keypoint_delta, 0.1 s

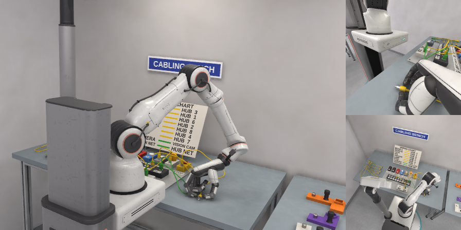R 153 673 1337, -12 86 -50, -97 0 23, 8, tips 26 45 155, 25 88 156, 9 61 105, -14 57 94, -31 56 85. Base. Camera 671, 1 22 97, 100 -6 0

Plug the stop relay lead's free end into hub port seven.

R500502500494501501503501499t499503501i500496500m500501500r500500500l500500500 B500500500
